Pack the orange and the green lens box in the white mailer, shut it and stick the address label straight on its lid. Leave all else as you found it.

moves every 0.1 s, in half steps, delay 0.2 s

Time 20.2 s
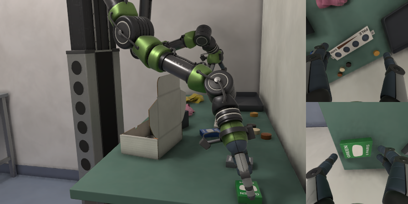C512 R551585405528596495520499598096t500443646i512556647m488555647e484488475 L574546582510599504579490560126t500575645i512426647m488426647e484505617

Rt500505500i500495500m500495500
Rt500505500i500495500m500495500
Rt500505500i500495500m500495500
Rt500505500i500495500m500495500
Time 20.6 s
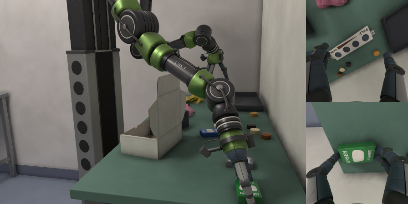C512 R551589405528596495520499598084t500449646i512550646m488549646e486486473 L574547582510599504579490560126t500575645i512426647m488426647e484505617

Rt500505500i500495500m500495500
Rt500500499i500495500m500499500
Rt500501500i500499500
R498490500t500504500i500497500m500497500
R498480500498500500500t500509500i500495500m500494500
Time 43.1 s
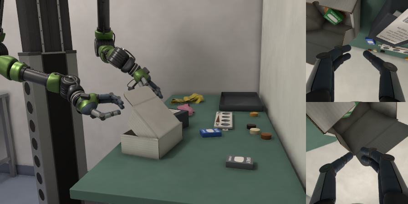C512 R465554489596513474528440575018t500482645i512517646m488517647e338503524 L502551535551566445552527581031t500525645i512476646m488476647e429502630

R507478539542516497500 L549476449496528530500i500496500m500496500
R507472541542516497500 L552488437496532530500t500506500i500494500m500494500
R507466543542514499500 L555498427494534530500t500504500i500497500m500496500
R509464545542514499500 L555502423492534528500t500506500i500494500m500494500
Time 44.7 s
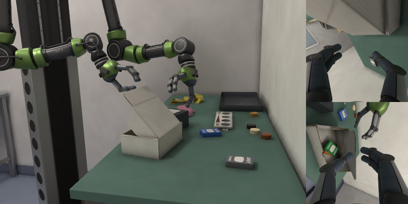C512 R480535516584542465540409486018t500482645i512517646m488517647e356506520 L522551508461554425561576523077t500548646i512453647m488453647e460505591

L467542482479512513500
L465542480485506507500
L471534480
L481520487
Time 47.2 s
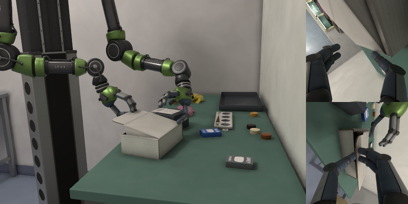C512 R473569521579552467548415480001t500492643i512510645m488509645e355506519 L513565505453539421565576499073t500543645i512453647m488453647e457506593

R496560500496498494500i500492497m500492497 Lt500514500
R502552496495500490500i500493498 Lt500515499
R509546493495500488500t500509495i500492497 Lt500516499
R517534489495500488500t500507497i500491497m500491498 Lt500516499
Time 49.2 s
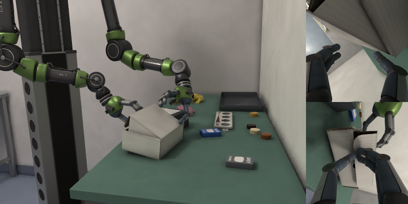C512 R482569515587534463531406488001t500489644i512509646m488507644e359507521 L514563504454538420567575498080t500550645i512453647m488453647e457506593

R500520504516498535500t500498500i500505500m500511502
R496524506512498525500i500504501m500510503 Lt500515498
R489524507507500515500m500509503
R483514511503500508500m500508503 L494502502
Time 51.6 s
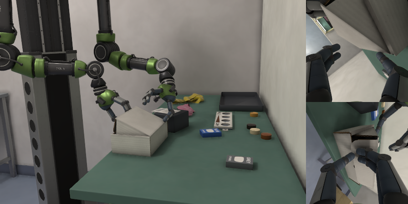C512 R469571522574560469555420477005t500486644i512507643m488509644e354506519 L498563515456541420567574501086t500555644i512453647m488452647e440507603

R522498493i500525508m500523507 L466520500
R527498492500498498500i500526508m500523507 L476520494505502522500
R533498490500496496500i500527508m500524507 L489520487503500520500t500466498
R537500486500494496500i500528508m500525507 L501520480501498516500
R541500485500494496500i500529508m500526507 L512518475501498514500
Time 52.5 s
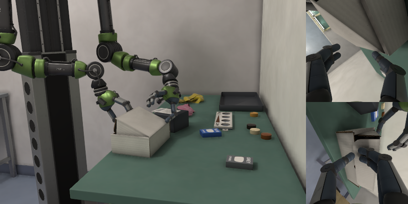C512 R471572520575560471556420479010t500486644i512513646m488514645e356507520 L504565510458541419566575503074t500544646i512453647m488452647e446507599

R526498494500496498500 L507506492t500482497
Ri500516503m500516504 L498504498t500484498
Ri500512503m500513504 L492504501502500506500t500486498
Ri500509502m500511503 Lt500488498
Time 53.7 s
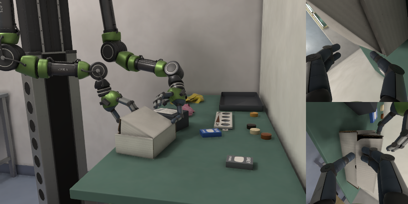C512 R474572519576559473556419481014t500486644i512519648m488515647e358507521 L508566508458539418565576503071t500540645i512453647m488452647e450507597

Ri500499500m500509503 Lt500503500
Lt500505500
Ri500499500 L494504502t500506500
R508498499i500499500 Lt500507501
Ri500498499 Lt500508501
Ri500498499 Lt500509500
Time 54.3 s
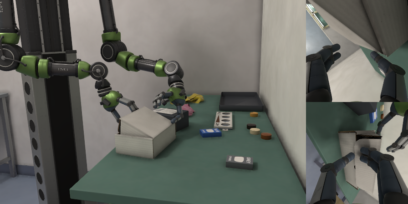C512 R475572519576559473556419481012t500486644i512516647m488514646e359507521 L508565508458539418565576503073t500542645i512453647m488452647e450507597

Ri500498499 Lt500510500
R508498499 Lt500511500
R510494499m500509503 Lt500512500
R512488497i500499500 Lt500512499
R514482495 Lt500513499
R514478495 Lt500513499
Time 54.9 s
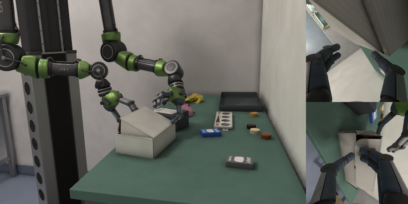C512 R475571519576559473556419481011t500486644i512514646m488514646e359507521 L508565508458539418565576503075t500544646i512453647m488452647e450507597

R514478497 Lt500513499
R512482497 L494512504502500504500t500513499
Rm500508502 L492512505t500514499
R506492498 L492512505t500514498
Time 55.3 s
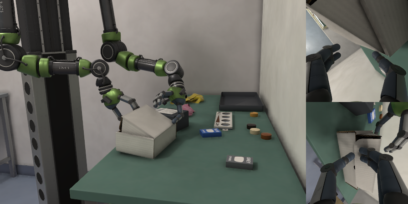C512 R476569518576559473556420481011t500486644i512513646m488514646e359507521 L508564507458539418566575502077t500546646i512453647m488452647e450507597

hold
Rm500507502 Lt500514498
hold
hold
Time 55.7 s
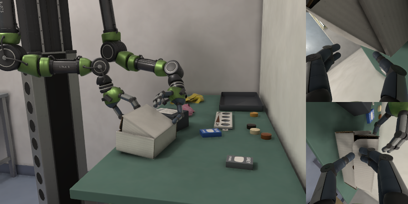C512 R477568518576559473556419481011t500486644i512513646m488515646e360507521 L508564507458538418566575502078t500548645i512453647m488452647e450507597

Rm500506502 L491514507t500514499
Rm500505502 L489514507
R502496500m500505501 L485514509
R500494502 L481514511t500514498
Rm500505501 L479514513t500514498
R500496502m500506502 L481514513
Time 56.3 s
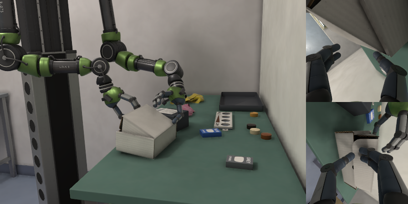C512 R477568518576559473556419481010t500486644i512513646m488514646e359507521 L508564507458538418566575502079t500548646i512453647m488452647e449507598

R502496500 L483516511t500514498
L487516509
hold
Rm500508504 Lt500513499
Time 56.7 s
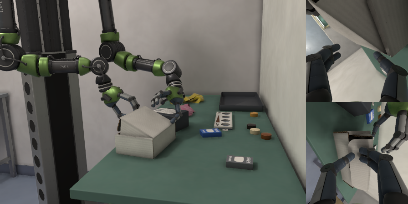C512 R476567519576559473556419481010t500486644i512513646m488513644e359507521 L506564508459538417566575502080t500550645i512453647m488452647e447507598

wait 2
Rm500509504 Lt500512499
R506498498
R508494499
R510490497 L487516509
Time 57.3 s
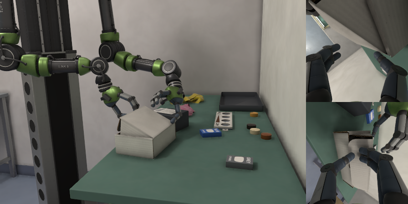C512 R476567519576559473556419481010t500486644i512513646m488513645e359507521 L506564508459538417567575501080t500550646i512453647m488452647e447507598

R512484497 L485516509
R514482495m500510503 Lt500511499
R516484495m500511503
R518488493
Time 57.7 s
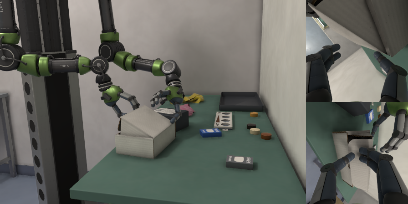C512 R476566518576559473556419481009t500486644i512513646m488512645e359507521 L506564509459538417567575502081t500550646i512453647m488452647e447507599

R518490493
R518494493m500511504 Lt500510499
Rm500512504 L488518505
Lt500509499
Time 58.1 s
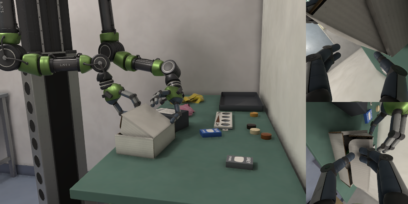C512 R478564518576559473556419481010t500486644i512513646m488512645e360507521 L506564509459539417567574502081t500550646i512453647m488452647e446507599

hold
hold
R506504498
R504508500 L490518505t500508499
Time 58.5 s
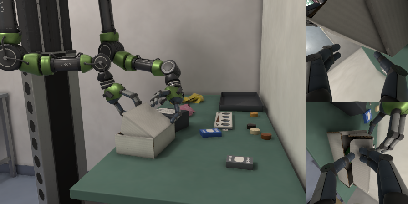C512 R478564517576559473556419481010t500486644i512513646m488513645e361507521 L506564509459539417567574502081t500550646i512453647m488452647e446507599

R500516502
R498520502m500511503 L492516503
R498526502m500509503
R498526502m500506502 L490516503
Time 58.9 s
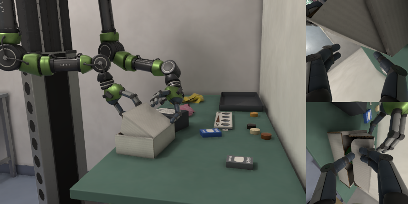C512 R478565518576559473556419481012t500486644i512513646m488517647e360507521 L506564509459539417567574502080t500550645i512453647m488452647e447507599

R498524502
R498520502m500502501
R498514500m500501501 Lt500509499
Rm500499500
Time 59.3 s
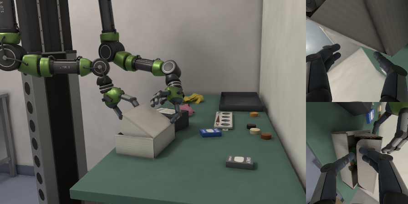C512 R477569518576559473556419481013t500486644i512513646m488520648e360507521 L506564509459539417566575502079t500549645i512453647m488452647e447507599

Rm500499500
Rm500498500
R502500500m500498500
Rm500498499
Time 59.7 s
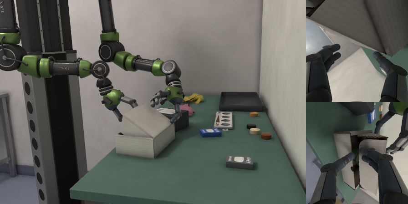C512 R477570518576559473556419481012t500486644i512513646m488517647e360507521 L506564509459539417566575502079t500549645i512453647m488452647e447507599

Rm500499499
hold
hold
Rm500501501
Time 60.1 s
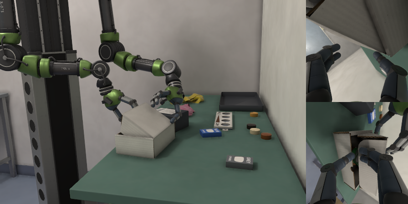C512 R477570518576559473556419481010t500486644i512513646m488513645e360507521 L506564509459539417566575502079t500549645i512453647m488452647e447507599

R496498500t500493501i500507500m500509501
R490494501t500492501i500508500m500511501 L490514503t500510500
R484486503502500502500i500507501m500513502 L492514503
R480476503502500504500t500496501i500504501m500512503
R484468499502500504500m500510502
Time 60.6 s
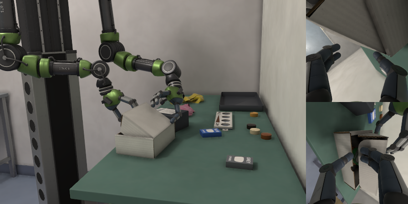C512 R476570518576559473556419481021t500480645i512519646m488518645e359507521 L506564509459539417566575502079t500548645i512453647m488452647e447507599

R495458492502500506500m500508502 Lt500511499
R507452484504500506500t500499500i500501500
R517450479504500506500
R524458478502500506500m500503501
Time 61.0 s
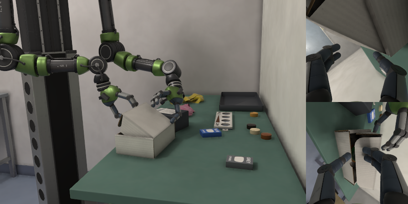C512 R474565518574561474558421480028t500478645i512521647m488525647e357507521 L506564509459539418566575502079t500548646i512453647m488452647e447507599

R528468478
R529480480m500501501
R529496482m500496499 Lt500512499
R525510486m500495499
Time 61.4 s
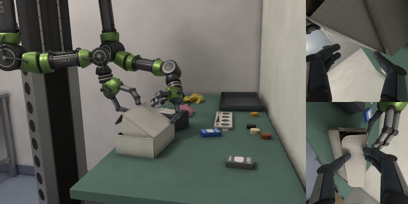C512 R477558515573564475560423479031t500477645i512522647m488527648e362507522 L506564509459539418566575502079t500548646i512453647m488452647e447507599

R517520491
R508526497500500500500 L492514501
R502532500t500501500
R498534502m500499500
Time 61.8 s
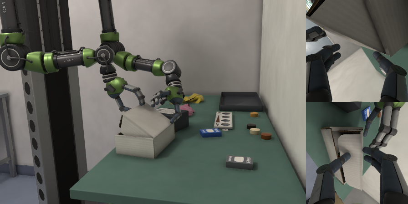C512 R481560513572564475561423479029t500477645i512522647m488523647e365507522 L506564509459539418566575502079t500548646i512453647m488452647e447507599

R494534502t500500501
R492530503 Lt500513499
R492526503 Lt500513498
R492520503i500499500
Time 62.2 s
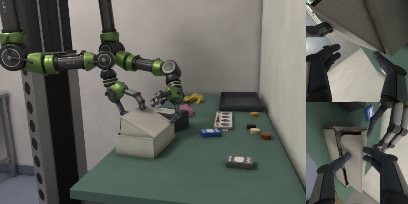C512 R480564513572564475561423479029t500477645i512523647m488523647e365507522 L506564509459539418566575503079t500548646i512453647m488452647e447507599

R496514502i500498500
hold
Rm500499500
Ri500497499 Lt500514499
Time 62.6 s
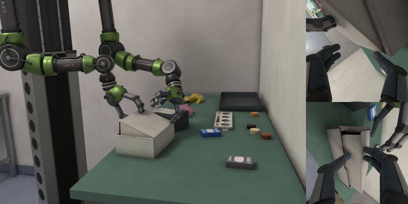C512 R479567514572564475561423479029t500477646i512523647m488523647e364507522 L506564509459539418566575503079t500548645i512453647m488452647e447507599

Rm500498499
R500502500502500502500
R498500500503500508500t500501499
R494500500507500518500
R490504501510498527500i500497499
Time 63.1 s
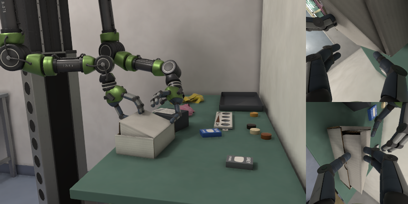C512 R479567514572565475562424479029t500476646i512523647m488523646e364507522 L506564509459539418566575503079t500548645i512453647m488452647e447507599

R486512503510498531500
R484526505508498527500i500496499m500497500 Lt500515499
R486538503507500518500i500495499
R486546503i500494499
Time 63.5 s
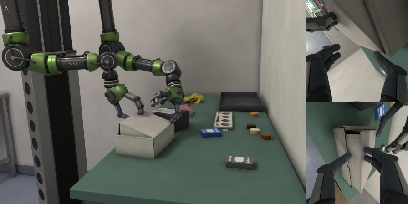C512 R478569514562576479572435476030t500477645i512524647m488524647e370507522 L506564509459539418566575503078t500548645i512453647m488452647e447507599

R488546503m500496499
R492540501i500494499m500495499 Lt500516498
R494532502
R494522500i500494499 Lt500516498
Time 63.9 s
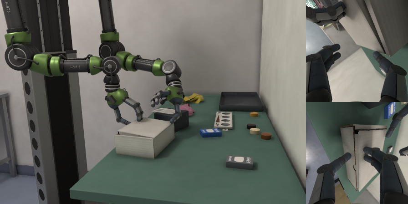C512 R476575515559579480574438475029t500477645i512523647m488524647e371507522 L506564509459539418566575503078t500548646i512453647m488452647e447507599

hold
Rm500494498
R496508500i500493498 Lt500517498
hold
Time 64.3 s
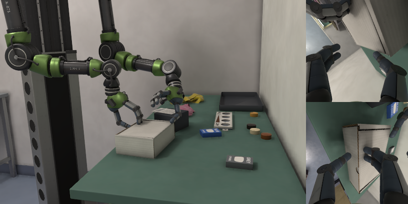C512 R476577515559578480574438475029t500477645i512523647m488524647e371507522 L506564509459539418566575503079t500548646i512453647m488452647e447507599

Rm500493498
Ri500493498
R494496502 L494504502
R490476501i500493498 L496482504
R490450503500498502500 L499460510502500506500
R492424503i500500501m500500501 L507440520501496508500
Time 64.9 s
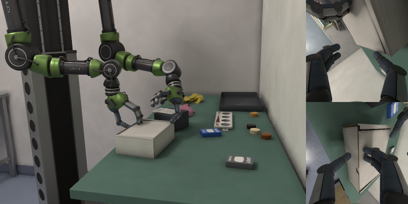C512 R476577515559579480574438475026t500477645i512520646m488521646e371507522 L506564509459539418566576503080t500550646i512453647m488452647e447507599

R492420499500492500500i500504501m500504501 L511438541499490512500t500500499
R493434489502484498500i500505501 L512452565499482516500t500489501
R497456480504474496500t500504501i500497501m500497501 L508472585497476520500i500509500m500508500
R500474472504466496500i500496501m500496501 L506488597494472524500t500485501i500512500m500511500
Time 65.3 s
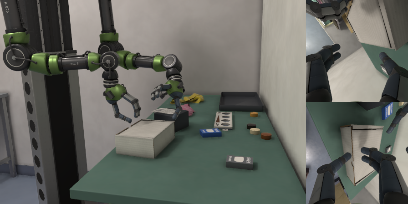C512 R475566515559579482575439476025t500477645i512519646m488519646e368507522 L507556513459537417562579505092t500561644i512453647m488452647e444507601

R502488466504462494500t500505500 L501498602492468526500t500486501i500512500m500511500
R501498462504460494500t500506500i500495500m500494500 L495506602490466527500t500487500i500512500m500512500
R499502460505458492500t500506500i500494500m500494500 L491508602488466527500t500488500i500512500m500512500
R497506460503458492500t500505500i500494500m500494500 L487508599488464525500t500488500i500512500m500512500
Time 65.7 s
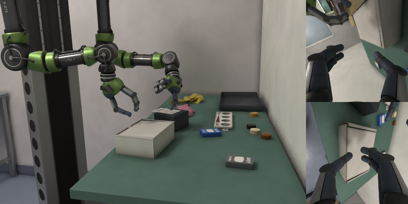C512 R475562511562578495577437489018t500482646i512516647m488517647e368507521 L508553528469530410550586512064t500544646i512464647m488463647e435507604

R495508460503458492500t500506500i500494500m500494500 L487506599488464523500t500488500i500511500m500512500
R495508462503458492500t500506500i500494500m500494500 L489506600488464523500t500488500i500505500m500506500
R495508462503458492500t500506500i500494500m500494500 L489508602488464523500t500495500i500501500m500501500
R497506462503456492500t500502499i500498499m500498499 L491508602491462521500t500495499i500505499m500505499
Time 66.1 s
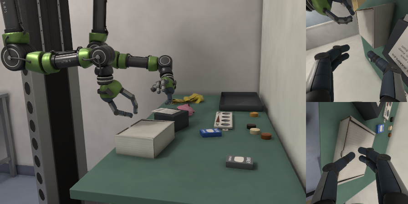C512 R475563504565575512575434506004t500489646i512510647m488510647e369507521 L507554544484521403534593514036t500530646i512477647m488477647e426505602

R497504460503456492500t500506498i500495498m500494498 L491510604493462522500t500497500i500502500m500502500
R501502458503456492500t500511495i500491496m500491496 L491510606493462520500t500496499i500503499m500504499
R501500456503458492500t500516492i500487494m500487494 L487510605493462520500t500490497i500507498m500508498
R503498456505458492500t500512494i500490496m500490496 L483512601493460520500t500499500i500501500m500501500
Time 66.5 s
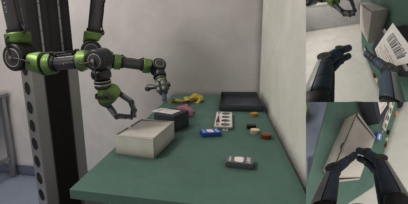C512 R475564498563572529569431522000t500494645i512505646m488504646e373507519 L507556561503514401519597515027t500524645i512480646m488480647e421504596

R505494454505458492500t500505498i500496498m500496498 L478518585495460520500t500495499i500504499m500504499
R505492452505458492500t500499500i500500501m500499500 L474524564495460518500t500503502i500496501m500496501
R505492450505458492500i500501500m500500499 L466530536497460518500
R505492448505458490500i500499500m500499500 L459536511497460516500
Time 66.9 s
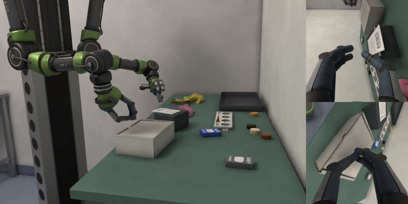C512 R475563491557568546559427535000t500496644i512503646m488503646e380506514 L505558576523512404505599514018t500519644i512484645m488484646e420503587

R506494446505458490500m500499500 L453542487499460516500
R504494444505460488500m500499500 L446548466501460514500
R504496442505460488500 L445546458503462512500
R504498442505460488500t500502500 L447538458503468510500
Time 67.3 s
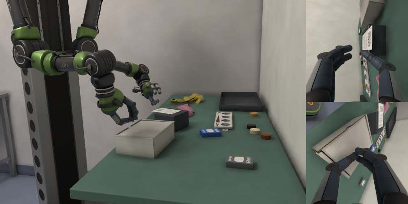C512 R477562483548564560545423545000t500495644i512504646m488504646e388503506 L499564578543514411493599512024t500521646i512480646m488481647e413499579

R502498444505462488500 L458526469503478508500
R501498452505468490500
R502498466503476492500 L488506495502494502500
hold
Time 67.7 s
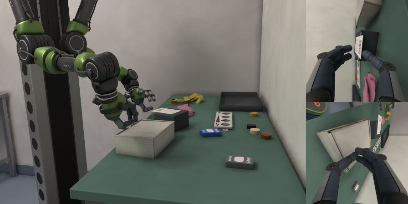C512 R477562474537559572529419551000t500495645i512504646m488504646e397498496 L491570572556518419486598512024t500521646i512480646m488480647e404494574

R500500494
hold
hold
hold
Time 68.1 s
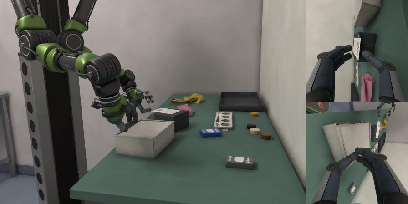C512 R477562471533557575523418552000t500495645i512504646m488504646e399496493 L491571571558519421485598512024t500521646i512480646m488480647e403494573

hold
hold
hold
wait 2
R498498502
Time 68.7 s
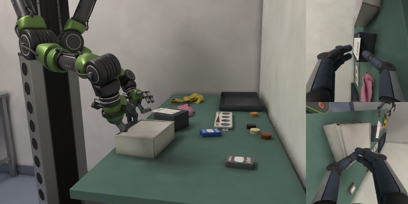C512 R477562471533557575523418552000t500495645i512504646m488504646e399496493 L491571571558519420485598512024t500521646i512480646m488480647e403494573

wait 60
L502504498498500498500
L506508496496500496500
L513516491493500491500
L521522485491500489500
L525524480491502489500
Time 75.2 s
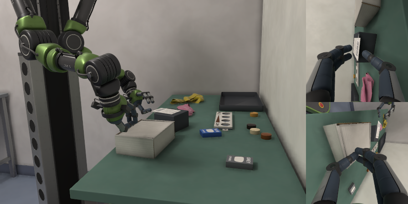C512 R477562471533557575523418552000t500495645i512504646m488504646e399496493 L492572571558516420487599510024t500521646i512480646m488480647e404494575

L530520478493500489500
L528512478494500494500
L525506482t500496500i500503500m500504500
L515502487t500495500i500504500m500505500
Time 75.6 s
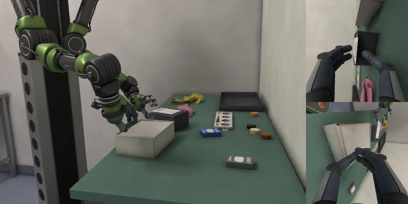C512 R477562471533557575523418552000t500495645i512504646m488504646e399496493 L496575567558509419493600506024t500521646i512480646m488480647e405497584

L509500493t500495500m500505500
Lt500495500i500504500m500505500
Lt500495500i500504500m500505500
Lt500495500i500504500m500505500
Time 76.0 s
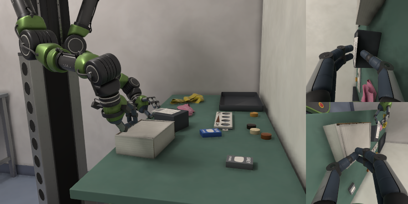C512 R477562471533557575523418552000t500495645i512504646m488504646e399496493 L499575565558508419493600505014t500516646i512484646m488486647e404498588

Lt500495500i500504500m500505500
Lt500495500i500504500m500505500
Lt500495500i500504500m500505500
Lt500496500i500504501m500501500
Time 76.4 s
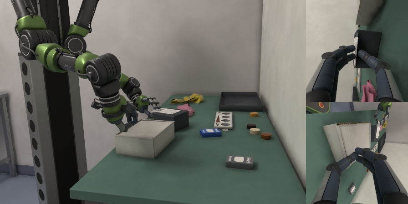C512 R477562471533557575523418552000t500495645i512504646m488504646e399496493 L499575565558508419493600505003t500510646i512489646m488491647e404498588

Lt500497500i500504500m500500499
Lt500499500i500505500
Lt500496498i500503499m500506498
Lt500490495i500507497m500511497
Lt500485492i500511494m500514494
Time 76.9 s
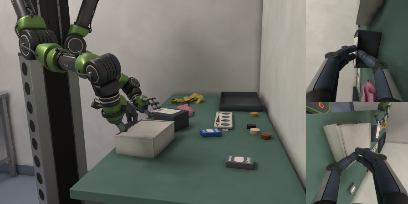C512 R477562471533557575523418552000t500495645i512504646m488504646e399496493 L499575565558508419493600505000t500506646i512492647m488491647e404498588

Lt500484492i500512494m500514494
Lm500514494
hold
hold
hold
hold
hold
hold
hold
hold
hold
hold
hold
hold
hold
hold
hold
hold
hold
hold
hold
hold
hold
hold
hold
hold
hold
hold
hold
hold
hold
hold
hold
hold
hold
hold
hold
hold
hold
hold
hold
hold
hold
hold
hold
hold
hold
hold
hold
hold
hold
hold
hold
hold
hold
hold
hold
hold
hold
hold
Lt500486493i500512494
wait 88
Li500513493
hold
hold
hold
hold
hold
hold
hold
hold
hold
hold
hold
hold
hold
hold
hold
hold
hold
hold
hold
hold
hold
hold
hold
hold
L498498504
L496490504
L494478506
